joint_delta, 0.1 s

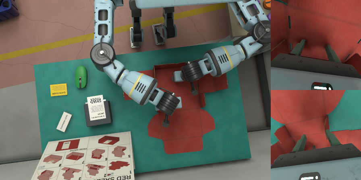R joints 134 13 -91 65 -78 86 -127, 627 -42 887, 3 17 -98, -2 -98 -17, 68. L joints 135 21 -100 98 -83 82 -106, 508 55 815, 2 0 -100, -3 -100 0, 71. Torso joints 273. Base. Camera 603 -208 1869, -6 2 -100, 13 99 1

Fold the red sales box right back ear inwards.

R437512519522499411499502 L490502493503494490501499 T499 B500500500
